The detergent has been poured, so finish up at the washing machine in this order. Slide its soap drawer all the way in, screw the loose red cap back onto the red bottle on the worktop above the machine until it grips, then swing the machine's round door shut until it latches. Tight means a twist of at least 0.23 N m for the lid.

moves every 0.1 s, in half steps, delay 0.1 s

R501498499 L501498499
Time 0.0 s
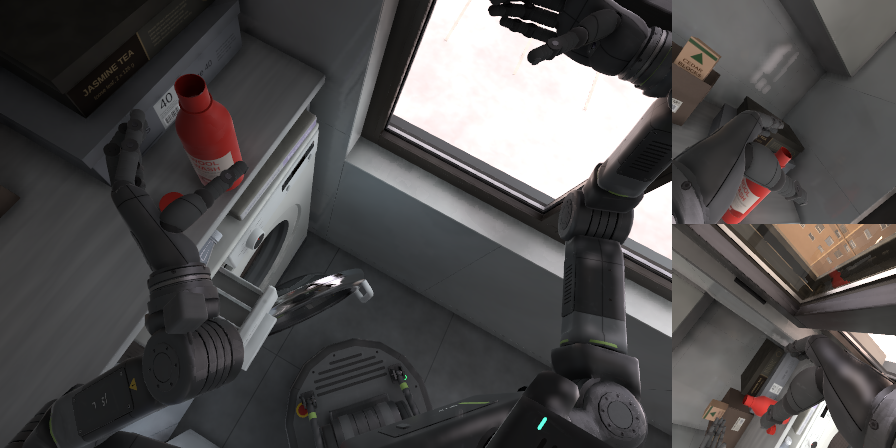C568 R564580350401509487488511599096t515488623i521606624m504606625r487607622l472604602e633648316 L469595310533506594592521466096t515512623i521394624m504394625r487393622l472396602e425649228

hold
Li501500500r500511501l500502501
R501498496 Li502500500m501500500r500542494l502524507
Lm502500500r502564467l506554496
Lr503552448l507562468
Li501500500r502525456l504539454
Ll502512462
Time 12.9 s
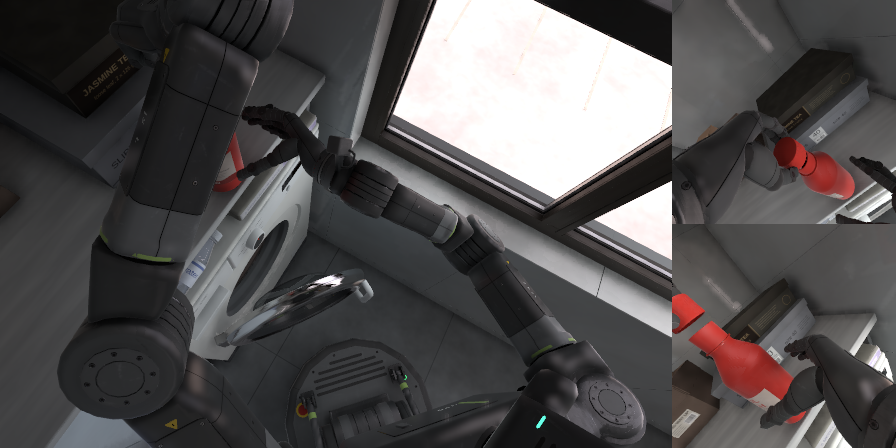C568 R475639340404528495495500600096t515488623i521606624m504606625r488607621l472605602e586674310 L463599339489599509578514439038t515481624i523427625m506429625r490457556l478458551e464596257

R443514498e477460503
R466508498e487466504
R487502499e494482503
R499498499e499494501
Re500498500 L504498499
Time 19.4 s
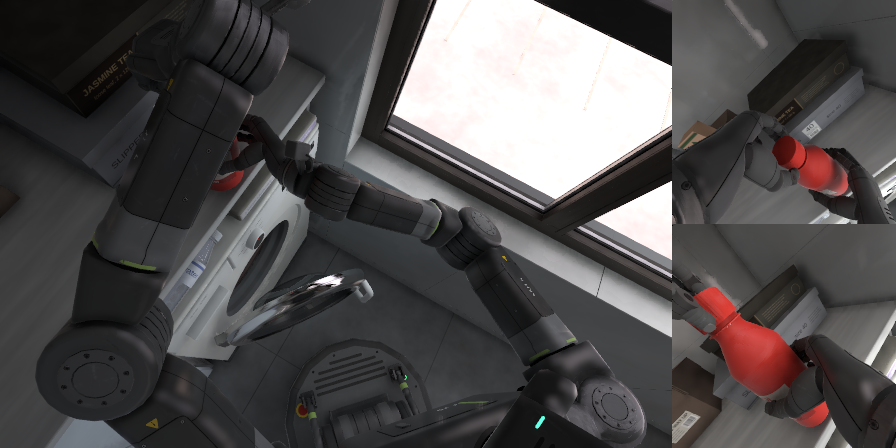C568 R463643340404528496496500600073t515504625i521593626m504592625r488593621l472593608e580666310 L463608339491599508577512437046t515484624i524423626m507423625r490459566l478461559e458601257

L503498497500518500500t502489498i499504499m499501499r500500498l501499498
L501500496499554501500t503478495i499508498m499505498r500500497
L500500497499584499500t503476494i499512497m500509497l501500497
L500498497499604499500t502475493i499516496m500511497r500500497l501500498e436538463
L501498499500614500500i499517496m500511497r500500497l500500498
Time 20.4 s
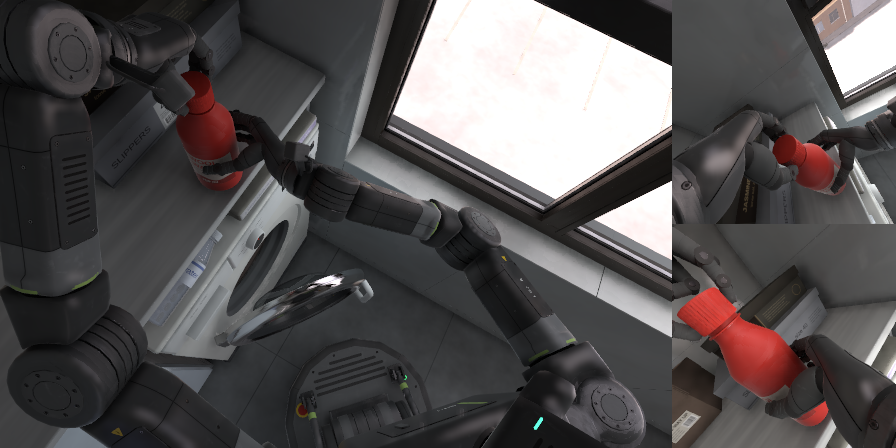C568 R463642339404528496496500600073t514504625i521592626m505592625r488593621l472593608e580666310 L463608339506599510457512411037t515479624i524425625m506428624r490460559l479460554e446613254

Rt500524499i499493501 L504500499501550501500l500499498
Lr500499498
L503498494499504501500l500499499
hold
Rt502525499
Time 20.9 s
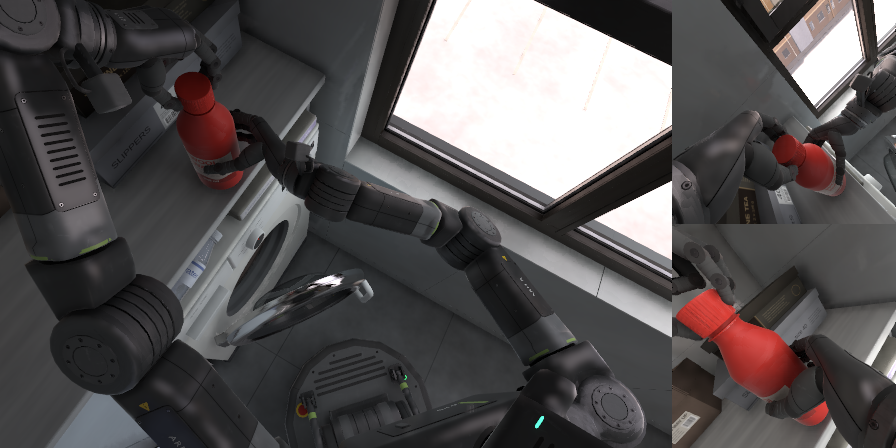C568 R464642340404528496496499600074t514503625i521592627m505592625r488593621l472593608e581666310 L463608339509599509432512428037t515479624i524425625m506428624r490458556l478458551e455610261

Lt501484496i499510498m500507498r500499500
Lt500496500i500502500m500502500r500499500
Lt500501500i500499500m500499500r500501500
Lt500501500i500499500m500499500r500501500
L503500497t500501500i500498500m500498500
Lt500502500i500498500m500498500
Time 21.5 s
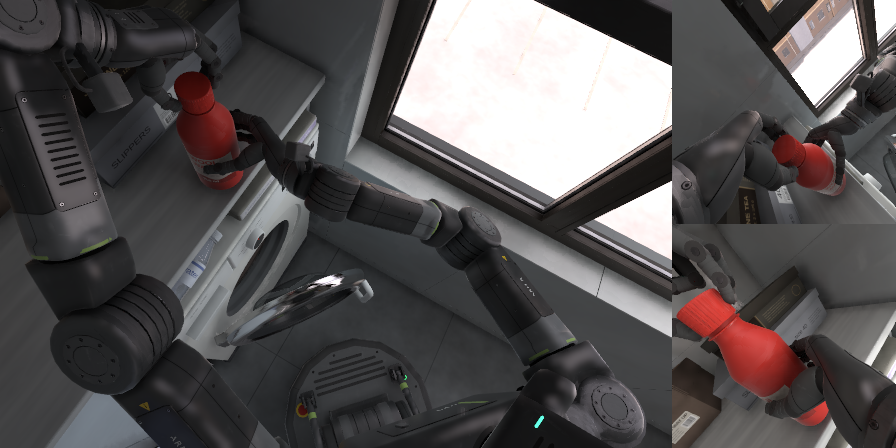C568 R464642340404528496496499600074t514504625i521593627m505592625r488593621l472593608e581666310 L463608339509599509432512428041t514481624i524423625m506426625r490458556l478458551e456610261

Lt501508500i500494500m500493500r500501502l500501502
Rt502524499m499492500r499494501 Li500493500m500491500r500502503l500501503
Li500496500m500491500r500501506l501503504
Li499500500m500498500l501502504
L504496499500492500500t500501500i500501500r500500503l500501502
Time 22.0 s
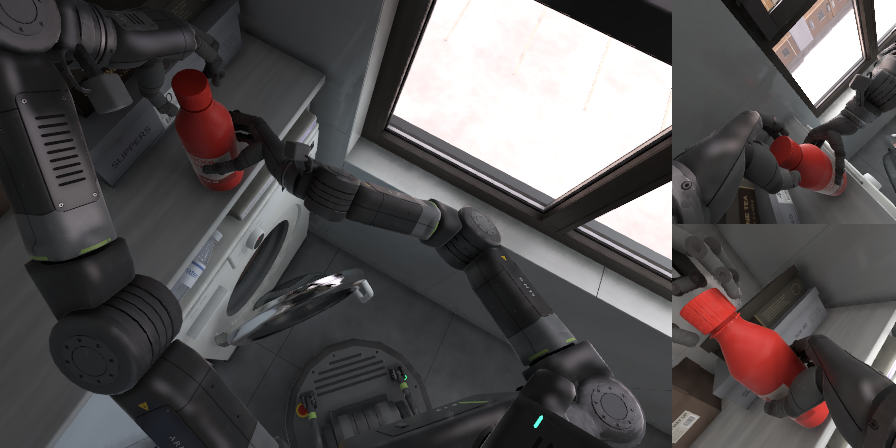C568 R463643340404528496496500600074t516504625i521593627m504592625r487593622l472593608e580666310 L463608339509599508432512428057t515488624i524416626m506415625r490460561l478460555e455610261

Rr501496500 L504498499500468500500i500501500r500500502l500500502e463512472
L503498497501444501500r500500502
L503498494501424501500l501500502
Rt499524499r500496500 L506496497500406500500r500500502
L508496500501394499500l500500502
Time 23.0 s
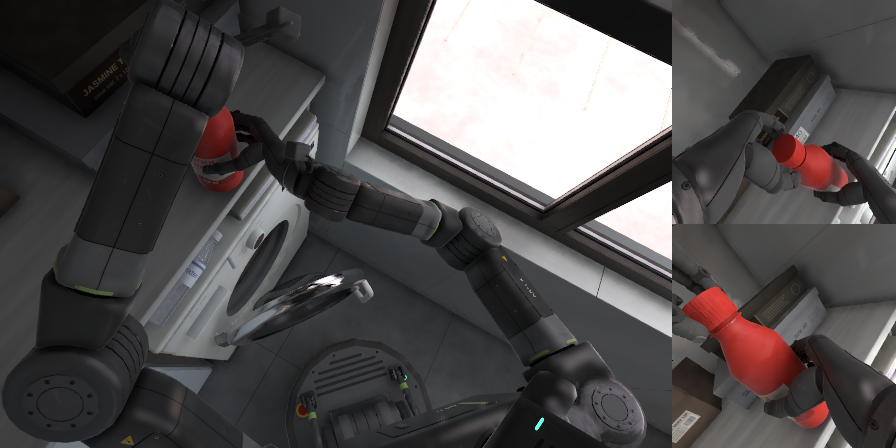C568 R463643340404528496496500600074t516504625i520593627m504592625r487592622l472593608e581666310 L463608339492599510561512421056t515488624i524418626m506417625r490460566l479461559e451604252

L504496499500444500500t500488500i500512500m500511500
Rt497524498r501495500 Lt500497500i500501500m500501500
L501498496500510500500t501490498i499504499m500501499r500500498l500500499
L501498496500542500500t503480496i498509498m500505498r500500497l501500497
L500498497499568499500t503476494i498513497m500509497
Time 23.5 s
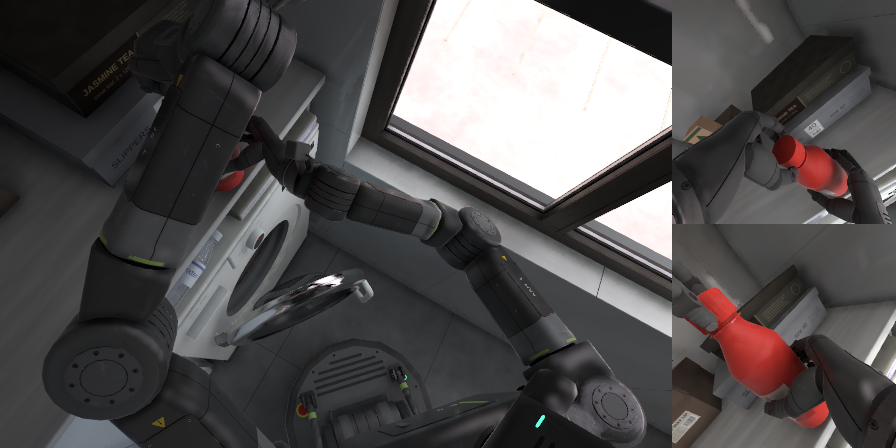C568 R463643340404528496496500600074t516504625i521593627m504592625r488592622l472593608e580666310 L463608339490599508578512439040t515480624i524424626m506426624r490460565l479461559e459600257

L501498499499586499500t502478494r500500497
L501498499500586500500t502475493i499517496m500511497r500500497l501500497
L504498499501570501500e464526479
L504498499501552501500r500500497
L504498499500540500500r499500497l500500498
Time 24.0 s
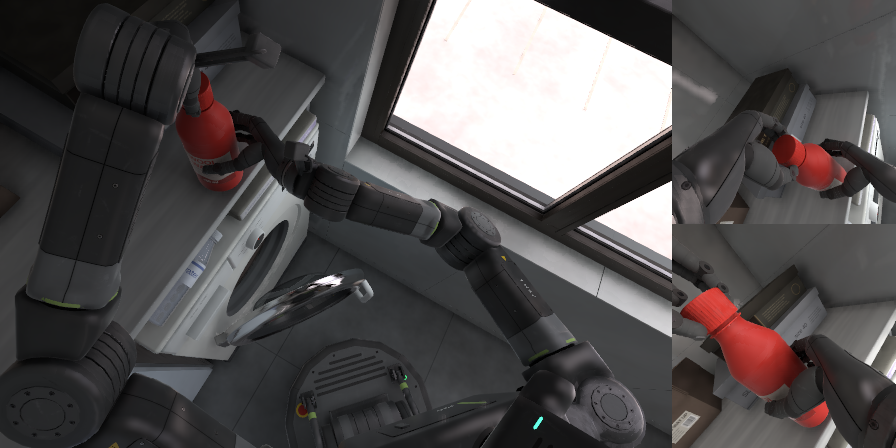C568 R463642340404528496496500600074t515504625i521593627m504592625r488593621l472593608e580666310 L463608339497599512524512404037t515479624i524425625m506428624r491460561l480461554e447608250

L503498500500534500500
L503498500500532500500
L503498497501532499500r500499498l500499499
L503498497501532499500
L503498497500532500500
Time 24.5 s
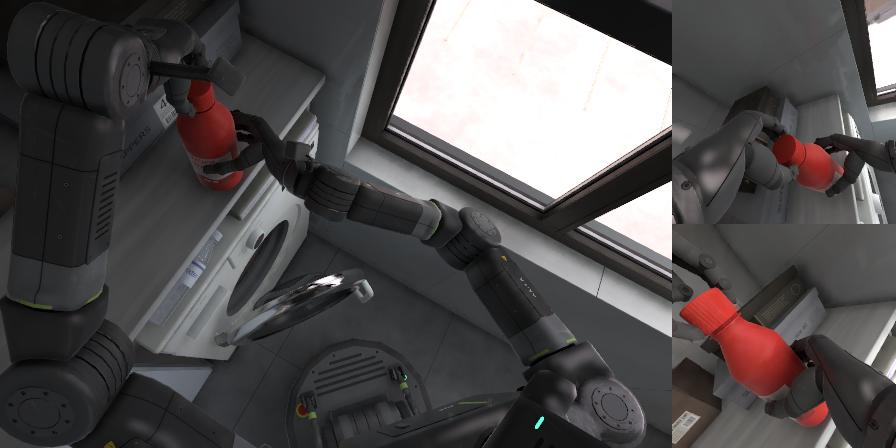C568 R463642340404528496496500600074t515504625i521593627m505592625r488593621l472593608e581666310 L463608339501599512494512401037t515479624i524425625m506428624r490460558l479460552e445611250

L504498499500532500500r500499499l500499499
L504500499500532500500
L504500499500532500500
L503500500500532500500t499475493m500509498r500499499l500499499
L503500500500532500500
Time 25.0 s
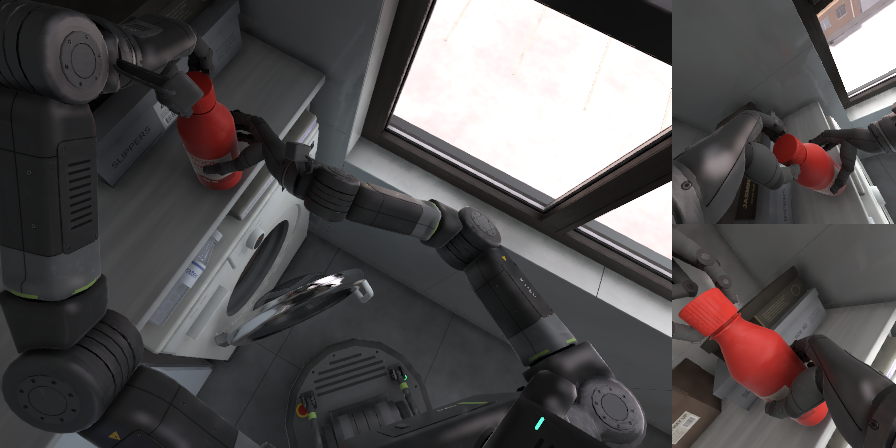C568 R463642340404528497496500600074t515504625i521593627m505592625r488593621l472593608e580666310 L463608339504599512467512407037t519479624i524424625m506429624r490459557l478459551e445613253

L503500497500534500500t496475493m500508498r499498499
L503500497500534500500
L503500497500526500500
hold
Rt500524499i500493501r499494501 Lt494475493m501507498
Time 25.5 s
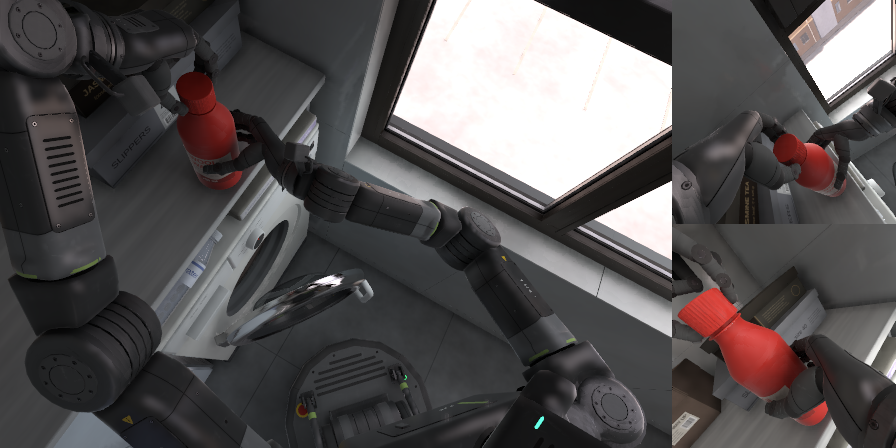C568 R463642340404528497497499600074t515504625i521593627m505592625r488593621l472593608e580666310 L463608339508599510445513418037t520479624i524424625m505430624r490457556l478458551e449613257

hold
Lt493475493
Rt500517500i500495501m499494500r500496500 Lt495482496i499512498m500505499
Rt500505500i500499500m500498500r500499500 Lt498495499i500504500m500501500
Rt500499500i500501500m500501500r500501500l500501500 Lt500501500i500499500m500499500
Rt500499500i500501500m500502500r500502500l500502499 Lt500501500i500499500m500499500
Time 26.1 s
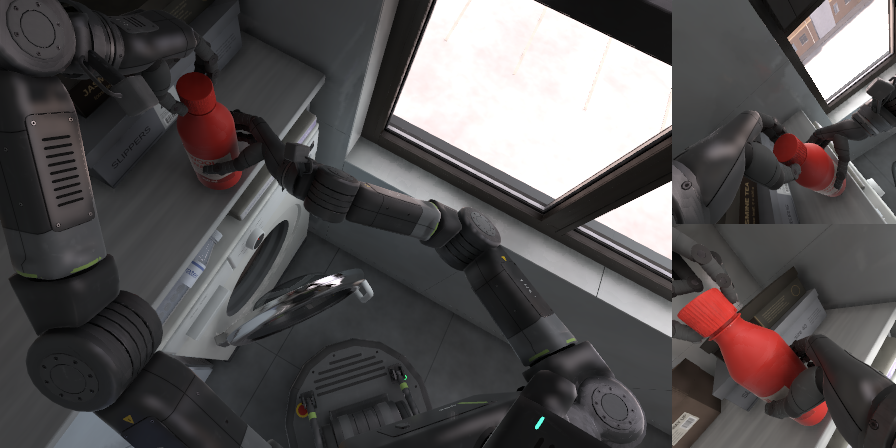C568 R463642340404528497497499600075t515503625i521593627m505593625r488593622l472593608e580666310 L463608339508599510445513418038t520479624i523424626m505430624r490457556l478458551e450613258

Rt500499500i500502500m500502500r500502500l500502499 Lt500502500i500498500m500498500
Rt499499500i500500501m500502500r500503500l500503499 Lt500502500i500498500m500497500
Rt499493500i500503500m500507500r500507500l500507497 Lt499507500i500494500m500492501r500501502l500501501
Rt500489499i499508498m499509500r500508500l500509496 Lt497510500i500492500m500489501r500502504l500502504
Ri499509497r500507500l500508496 Lt496509500i500495500m501491501r500501503l501502506
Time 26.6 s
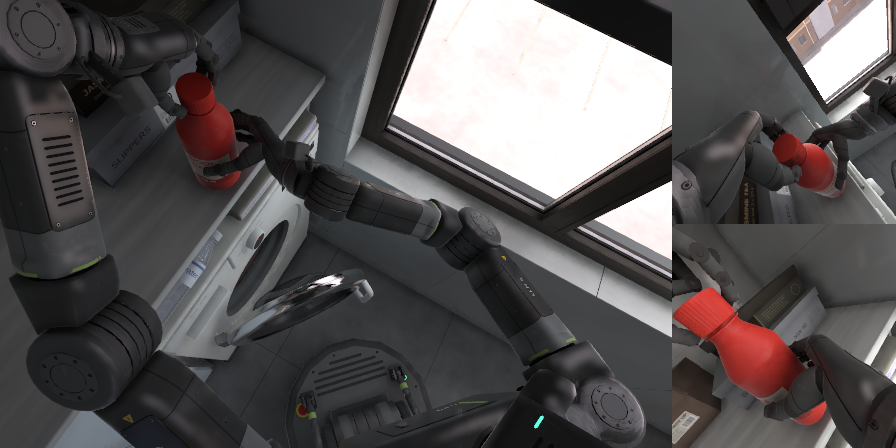C568 R463643340404528496496500600084t515498625i522598627m505597625r488598622l473595607e581666310 L463609339508599510444513418046t519483624i524420626m505425624r490457556l478458551e450613258

Rt501496499i499511496l499505497 Li500499500r500501506l500500504
Ri500507498 Lt498501500l501500502
Ri500502499 Lm500499500r500500504l500500502
R504496499t500498499m500502500r500502500l499503498 L503496500r500500502
R517494500e517488511 L503486500r500500502l500500502
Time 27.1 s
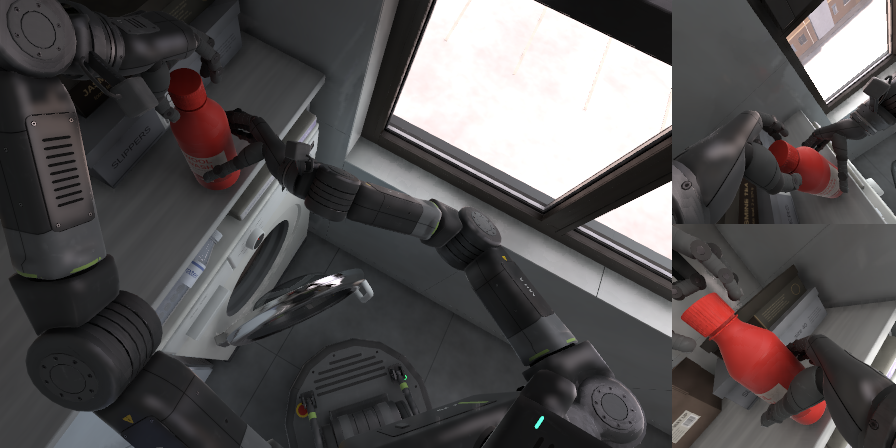C568 R463643340404528496496500600096t515490624i521607624m504604625r488605622l473601604e581666310 L463609339508599510444513418061t515491624i524415626m506416625r490459563l478460556e450613258

R534488500m500502500e537478519 L504470496
R557482502t500499500e553484520 L507450490r500500502l501500501
R572484498501500499500e560496519 L511440477
R575512483504500493500e562514513 L519454454
R567544468508500486500e560526508 L523476433l500501501
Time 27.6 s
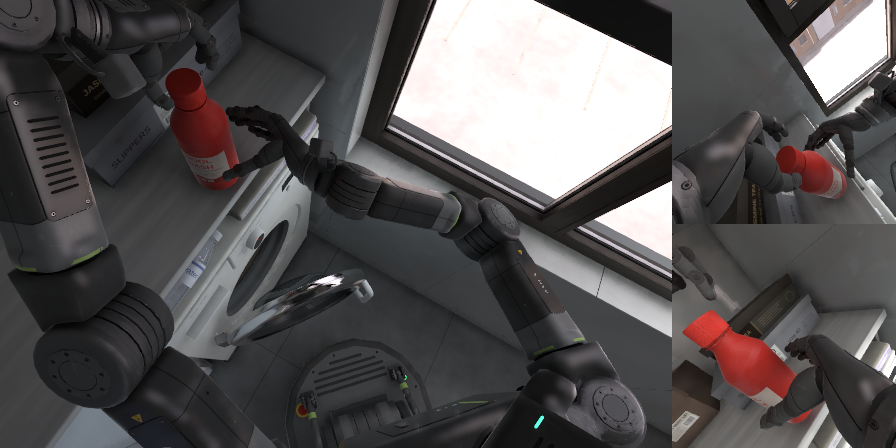C568 R473640340404528496496500600096t515487623i521606624m504606625r488607622l472601604e591663314 L464600338508599510444513418060t515491624i524415626m506416625r490459566l478460559e455606258

R560574450512500479500e557534502 L521488420e441518449
R557594436514500474500e552544495 L520492425e453514451
R557602430515500473500e545552488 L519492443
R557600430515498473500e541548487 L516494466l501500500
R558604428514498474500e538542487 L511498486
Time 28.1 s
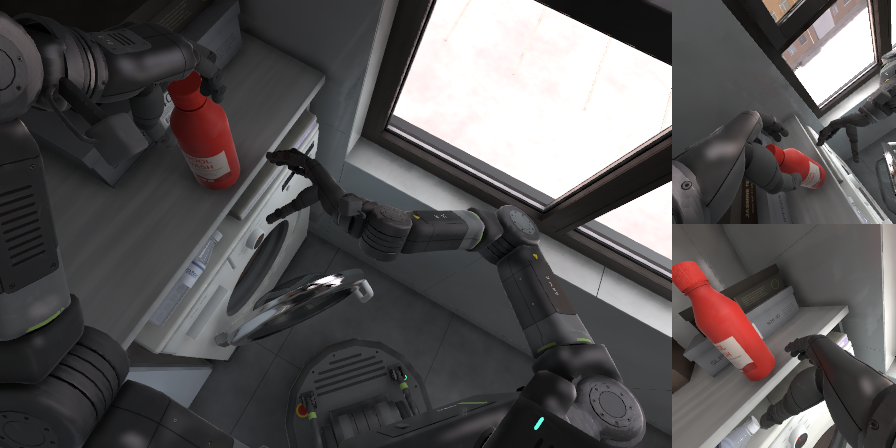C568 R489660327411545501496490599096t515488623i521606624m504606625r488607622l472601604e605673314 L468596321507599511444513418060t515491624i524415626m506416625r490459566l478461559e444609247

R557602427514498474500e534538485 L506498494
R554600424512498473500e528536485
R555600423514496472500e525534483
R555600423512496473500e524536481
R558598426512496473500e521536478
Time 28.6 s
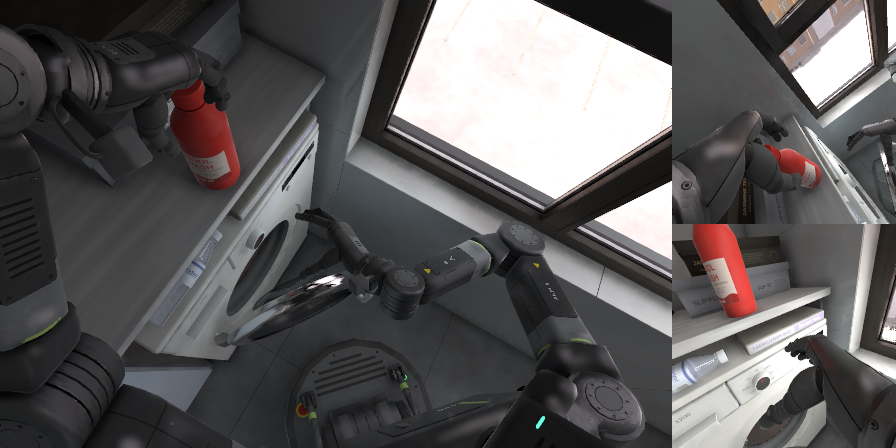C568 R504687309424564506491480597096t515488623i521606624m504606625r488607622l472601604e614683310 L469596319507599510444513418060t515491624i524415626m506416625r490459566l479461559e443609246

R558598428511496472500e518536479 L504498501
R561600428509494470500e517536477
R564600431509494470500e518538476
R566598433509494470500e518536473 L503498497
R567598440509494470500e522534471
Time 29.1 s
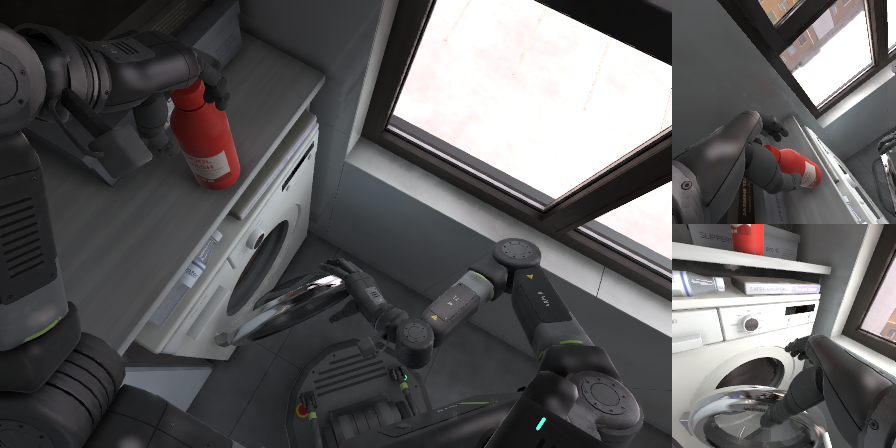C568 R520714290442581510481474595096t515488623i521606624m504606625r488607622l472601604e619693304 L469596319508599510444513418060t515491624i524415626m506416625r490459566l479461559e443609246

R567602445509494470500e525530471
R570608457509494470500e528526474
R567610468508492469500e528520477
R566616483509492467500e527516481
R561616498511492469500e521512484
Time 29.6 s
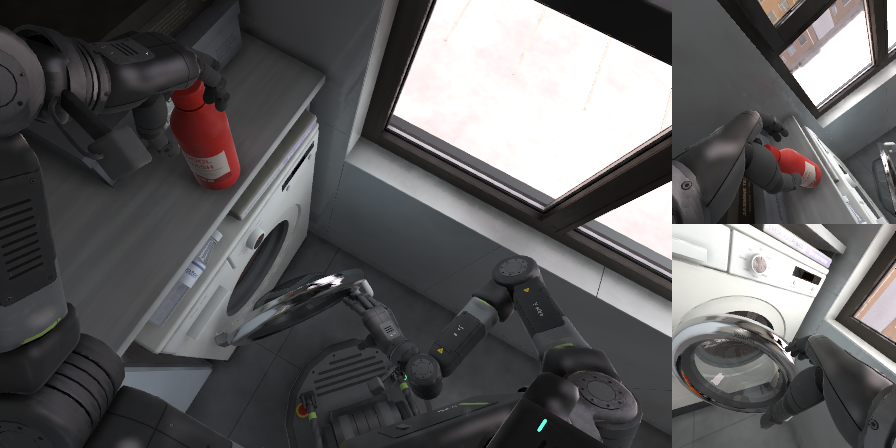C568 R538742278465592515468473591096t515488623i521606624m504606625r488607622l472601604e625701297 L469596319508599510444513418060t515491624i524415626m506416625r490459566l479461559e443609246

R555612512511494472500e515508487
R544600523511494474500e507504493
R522570538507496482500e500498503
R501538548505496489500e495490511
R485512555e490484519
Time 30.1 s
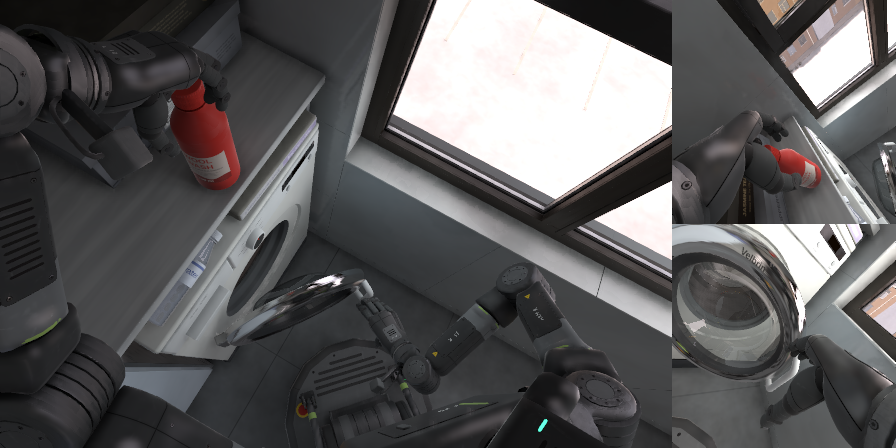C568 R551769282486596522457474586096t515488623i521606624m504606625r488607622l472601604e628702294 L469596319507599510444513418060t515491624i524415626m506416625r490459566l479461559e443609246

R477502561e490480521
R471500570503496503500e490476524
R469500581506492503500e490472524
R462500591507490504500e488470524
R460500590509490506500e482474521
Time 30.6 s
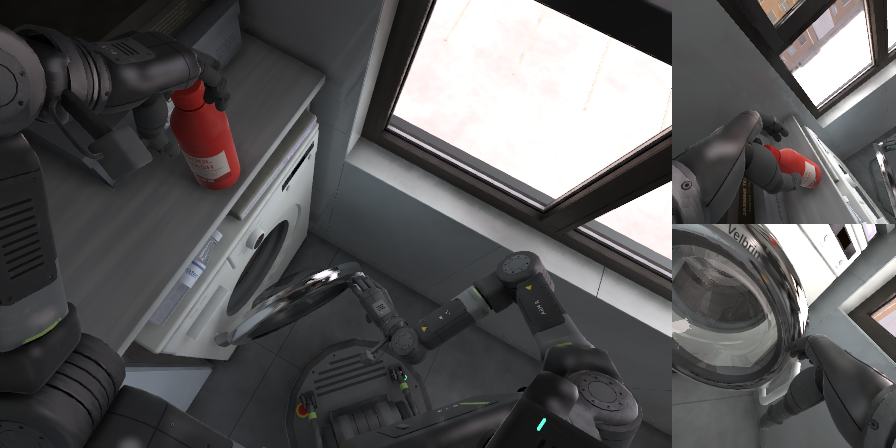C568 R545771299486596525453471584096t515488623i521606624m504605626r488607622l472601604e626697300 L469596319507599510444513418060t515491624i524415626m506416625r490459566l479461559e443609246

R455500587507490507500e475480520
R452502584507490507500e469484517
R447502580507490504500e465488513
R446500576507490504500e461492509
R450500563507492504500e460496506
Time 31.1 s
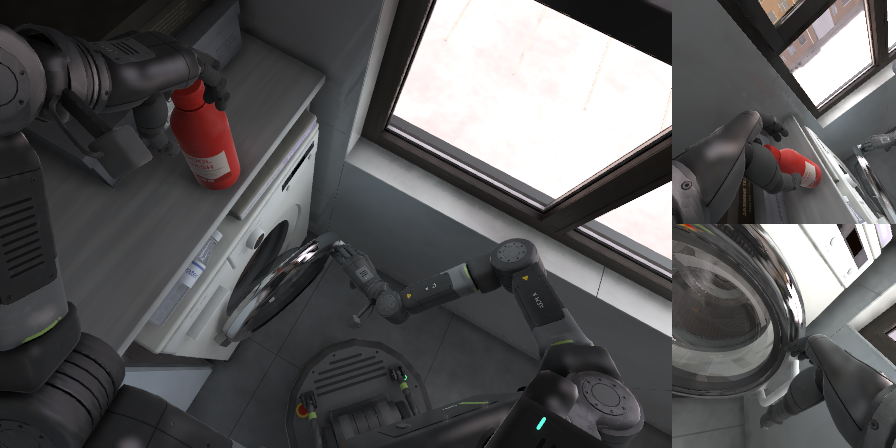C568 R534772320480594529448465578096t515488623i521606624m504606625r488607622l472601604e619692305 L469596319507599510444513418060t515491624i524415626m506416625r490459566l479461559e443609246

R457500550506494506500e465500502
R464498537504494504500e470502499
R475498529503496503500e476500499
R479498522503496503500
R483498517
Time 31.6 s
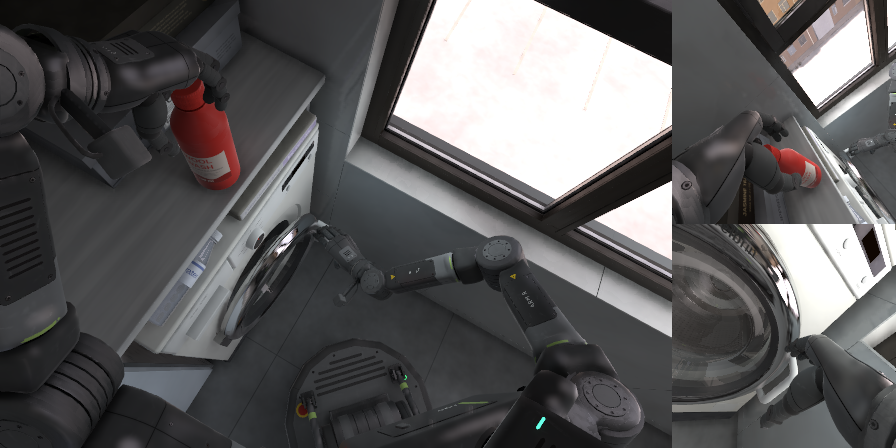C568 R521773335475591532444459572096t515488623i521606624m504606625r488607622l472601604e611691305 L469596319507599510444513418060t515491624i524415626m506416625r490459566l479461559e443609246

R492498509
hold
hold
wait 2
R500498500
R497498503
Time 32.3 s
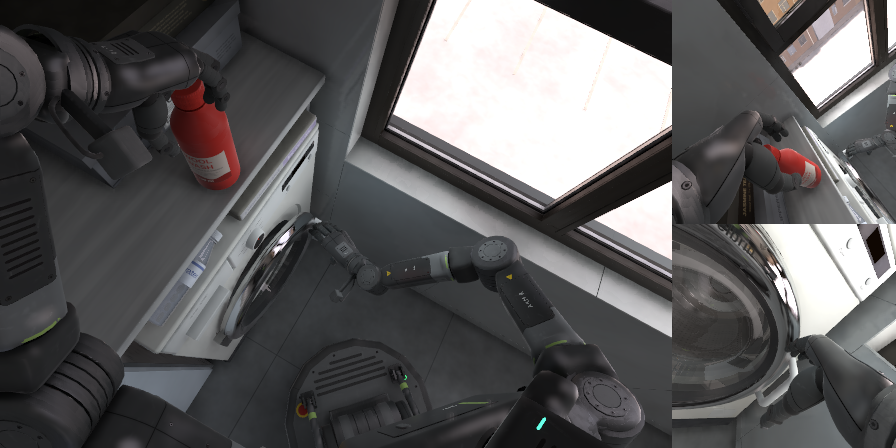C568 R519773338474591533443458571096t515488623i521606624m504606625r488607622l472601604e609691305 L469596319507599510444513418060t515491624i524415626m506416625r490459566l479461559e443609246

R493498504
R492498506
R490498504
R490498504i501501500
R492498506
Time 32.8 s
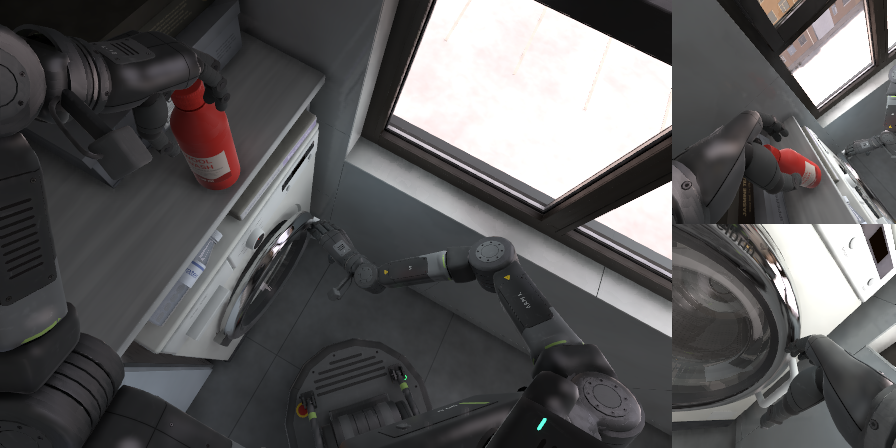C568 R517773339474591533443458571096t515488623i520605624m504606625r488607622l472601604e607692305 L469596319507599510444513418060t515491624i524415626m506416625r490459566l479461559e443609246

R490498507i502503499
R487498507i503505498
R486498506i503507498 L503498500
R486498506
R485498507
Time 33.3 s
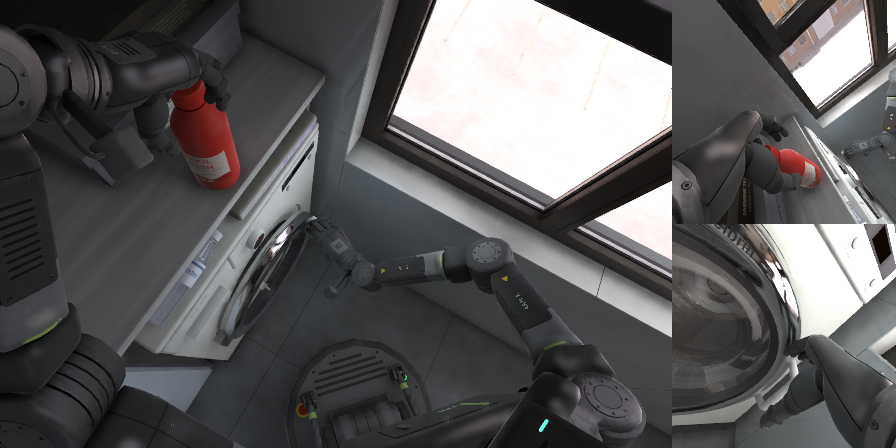C568 R515773340474591533444458571096t515488623i519599626m504605625r488607622l472601604e605692304 L470596319507599510444513418060t515491624i524415626m506416625r490459566l479461559e443609246

R483498509i504512496
R480500509i505514495m500503499
R479500510i506516494
R478500512i506518493m501505499
R479500510i507520493
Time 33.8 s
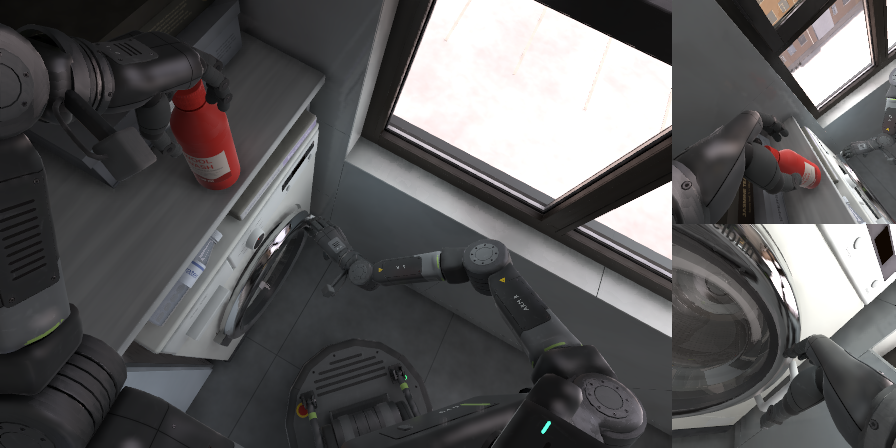C568 R513772341474590534445457571096t515488623i519595627m504604625r488607622l472601604e603693304 L470596319507599510444513418060t515491624i524415626m506416625r490459566l479461559e443609246

R479498510i507521492m501505500
R477498509i508522491
R475498512i508524490m501506500e473492502
R499500501500500500500i509527488m501507499
R499500499499498499500i509529487
